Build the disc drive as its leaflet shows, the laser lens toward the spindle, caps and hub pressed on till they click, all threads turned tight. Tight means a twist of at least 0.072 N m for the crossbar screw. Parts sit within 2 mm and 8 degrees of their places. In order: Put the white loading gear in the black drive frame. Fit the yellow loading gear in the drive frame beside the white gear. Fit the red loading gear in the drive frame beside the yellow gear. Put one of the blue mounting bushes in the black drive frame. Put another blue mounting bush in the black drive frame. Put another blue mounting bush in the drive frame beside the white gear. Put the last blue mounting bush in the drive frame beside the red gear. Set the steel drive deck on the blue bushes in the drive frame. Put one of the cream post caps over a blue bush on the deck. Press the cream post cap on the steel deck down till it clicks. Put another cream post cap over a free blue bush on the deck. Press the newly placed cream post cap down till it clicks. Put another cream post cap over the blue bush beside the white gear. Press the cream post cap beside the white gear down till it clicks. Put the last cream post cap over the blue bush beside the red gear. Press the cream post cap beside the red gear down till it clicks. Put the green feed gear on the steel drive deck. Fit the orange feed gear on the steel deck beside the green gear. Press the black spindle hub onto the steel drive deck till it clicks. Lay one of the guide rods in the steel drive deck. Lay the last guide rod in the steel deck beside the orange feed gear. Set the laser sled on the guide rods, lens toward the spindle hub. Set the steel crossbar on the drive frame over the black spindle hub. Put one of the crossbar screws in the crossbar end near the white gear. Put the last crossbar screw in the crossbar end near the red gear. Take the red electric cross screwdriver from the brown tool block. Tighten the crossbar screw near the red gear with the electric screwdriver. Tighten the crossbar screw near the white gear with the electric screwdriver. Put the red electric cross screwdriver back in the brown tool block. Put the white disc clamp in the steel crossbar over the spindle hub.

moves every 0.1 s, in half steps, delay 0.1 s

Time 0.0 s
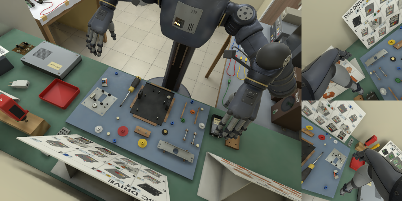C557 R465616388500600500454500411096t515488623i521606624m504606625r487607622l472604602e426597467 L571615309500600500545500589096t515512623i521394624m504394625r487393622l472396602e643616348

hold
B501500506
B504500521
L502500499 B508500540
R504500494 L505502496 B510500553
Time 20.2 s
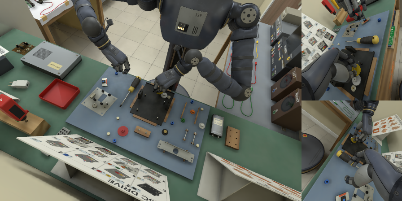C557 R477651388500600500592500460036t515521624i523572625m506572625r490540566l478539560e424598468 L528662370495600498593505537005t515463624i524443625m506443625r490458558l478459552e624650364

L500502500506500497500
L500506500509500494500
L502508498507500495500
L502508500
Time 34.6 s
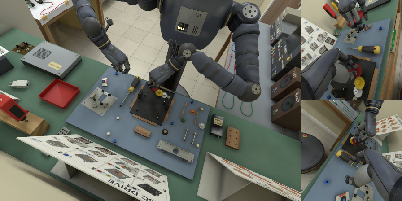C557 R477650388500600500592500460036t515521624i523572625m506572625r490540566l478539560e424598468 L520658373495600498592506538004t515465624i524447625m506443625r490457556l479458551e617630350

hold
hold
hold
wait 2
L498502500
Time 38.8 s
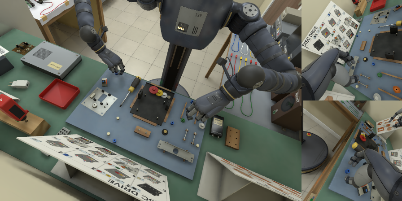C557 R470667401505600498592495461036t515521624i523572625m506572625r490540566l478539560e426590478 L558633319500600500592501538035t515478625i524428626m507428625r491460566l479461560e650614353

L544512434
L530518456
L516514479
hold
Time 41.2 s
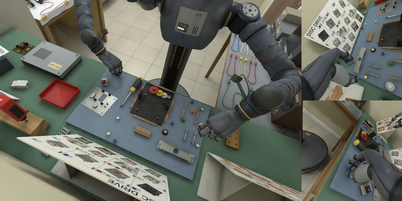C557 R469671400505600497592494461006t516536625i523558625m506554626r490540565l479539559e426591477 L567636307500600500593500538035t515478625i524428626m507428625r491460566l479461560e653614354

Rr500500497l501500498
Rl500500498
Rr500500497l500500498
hold
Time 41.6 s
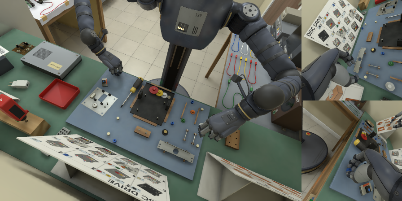C557 R469671400505600497592494461005t516536624i523558625m506554626r490540561l479540555e426591477 L567636307500600500593500538035t515478625i524428626m507428625r491460566l479461560e653614354

Rr500501497l500501498
hold
hold
R500492500i500496499m500496498r500501498l500501498
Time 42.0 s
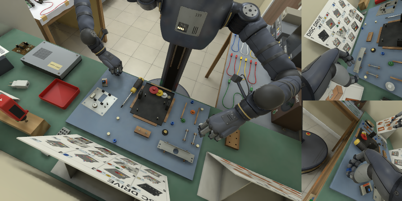C557 R469671400505600497592494461005t516536624i523558625m506554626r490541558l478541553e426591477 L567636307500600500593500538035t515478625i524428626m507428625r491460566l479461560e653614354

R500482500t499508498
R502464498t499507498i500497499r500502499l500501499
R507448493
R518444468t500507498l501500501
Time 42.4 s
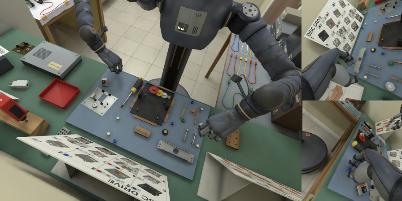C557 R470665400505600497592494461005t515536625i524558625m506554626r490542556l478542551e427590478 L567636307500600500593500538035t515478625i524428626m507428625r491460566l479461560e653614354

R531450441r500500501
R542470423
R547488414
R548496411
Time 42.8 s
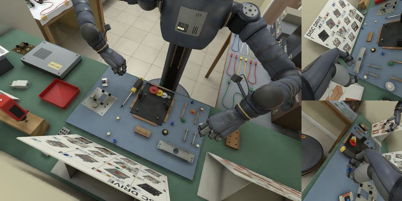C557 R477656386505600498592494461005t515536625i524558625m506554626r490542557l479542552e424597470 L567636307500600500593500538035t515478625i524428626m507428625r491460566l479461560e653614354

R548498411e504556395
R550498411
R550500411t500508497i499497499
R548502411r499500499
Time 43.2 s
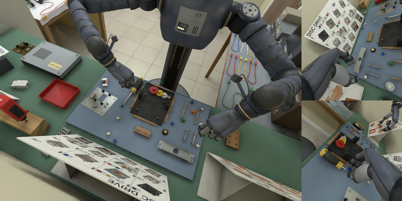C557 R487656367505600498592494461005t515536625i524558625m506554626r490542557l479542552e425610447 L567636307500600500593500538035t515478625i524428626m507428625r491460566l479461560e653614354

R549502413l500500499
R545508418
R541516427
R527526452
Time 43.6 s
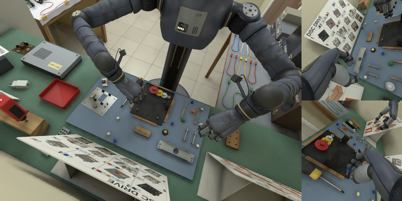C557 R497657348505600498592494461005t515536624i524558625m506554626r490542557l478542551e432618426 L567637306500600500593500538035t515478625i524428626m507428625r491460566l479461560e653614354

R512532477
R503522495
hold
hold
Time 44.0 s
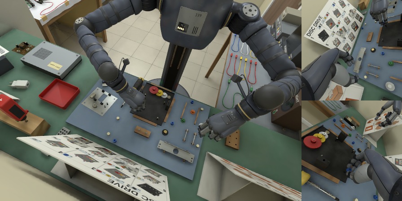C557 R500662343505600498592494461005t515536624i524558625m506554626r490542557l478542551e436621419 L567636307500600500593500538035t515478625i524428626m507428625r491460566l479461560e653614354

R500500500
R500502500498500500500
R500504500492500500500
R500506502488500500500e492498514
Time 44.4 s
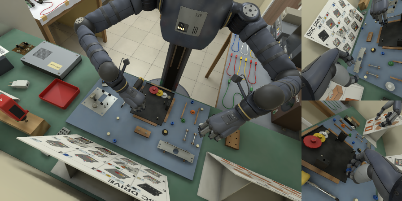C557 R500663343505600496592494461005t515536624i524558625m506554626r490542557l478542551e436621420 L567637306500600500593500538035t515478625i524428626m507428625r491460566l479461560e653614354

R500508502
R500508502496498501500
R500510500
R500512500
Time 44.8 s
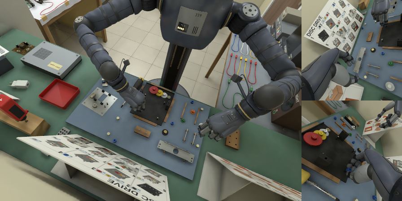C557 R500665343505599491592492462005t515536624i524558625m506554626r490542557l478542551e435621422 L567636307500600500593500538035t515478625i524428626m507428625r491460566l479461560e653614354

R500512500
R500510500
R500510500
R500510500
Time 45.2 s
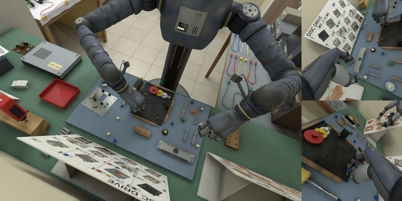C557 R500667343505599491592492462005t515536624i524558625m506554626r490542557l478542551e435622422 L567636307500600500593500538035t515478625i524428626m507428625r491460566l479461560e653614354

R500510500
R500510500
hold
hold
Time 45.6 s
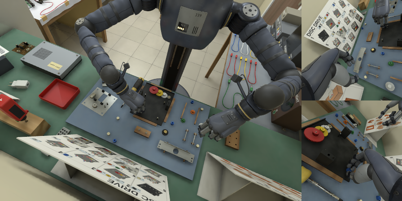C557 R500669343505599491592492462005t515536624i524558625m506554626r490542557l478542551e435623422 L567636307500600500593500538035t515478625i524428626m507428625r491460566l479461560e653614354

hold
Rt500504499i500498499m500498499
Rt500501500i500500501m500499500
Rt500498500i500502500m500501500
Rt500497500i500503500m500503500
Rt500496500i500504500m500504500
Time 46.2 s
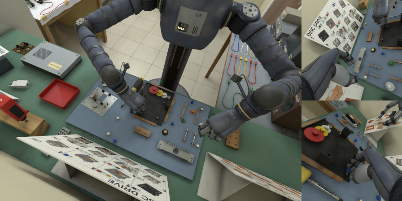C557 R500669343505599491592492462007t515535624i524559626m506555626r490542557l478542551e435623422 L567636307500600500593500538035t515478625i524428626m507428625r491460566l479461560e653614354

Rt500492500i500508500m500512499r500500502l500499501
Rt500485500i500511500m500515499r500499504l500499504
Rt500484500l500499503
Rt500485500m500506500r501497504l501498503
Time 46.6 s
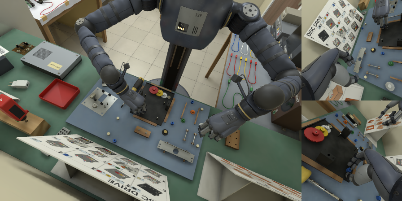C557 R500669343505599491592492462023t515528624i524567625m506566625r490542558l478541553e435623422 L567636307500600500593500538035t515478625i524428626m507428625r491460566l479461560e653614354

R500500500r501498504l501499504
Rt500496500l501499504
Rt500505500r500500502l500501503
R500492500t500507500r499500502l500500502
